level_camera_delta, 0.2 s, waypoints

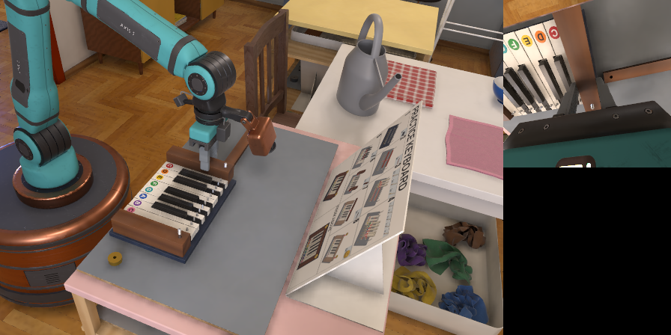R -51 651 793, 0 100 0, 36 0 93, 33. Camera 731, 5 64 76, 100 -8 0

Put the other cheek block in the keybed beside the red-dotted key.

R500506501500500500490
